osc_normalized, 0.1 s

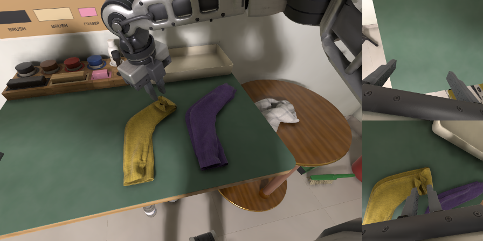R 492 -55 848, 13 -20 -97, 52 -82 24, 20. L 369 304 889, 23 -10 -97, -40 -91 0, 110. Base. Head -15 48. Camera 116 -20 1149, 65 -17 -74, -26 -97 0

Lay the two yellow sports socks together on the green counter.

[0.005, -0.010, -0.002, 0.054, 0.029, -0.007, 0.64, 0.000, 0.000, 0.000, 0.000, 0.000, 0.000, -1.00, 0.000, 0.000, 0.000, 0.000, 0.000]
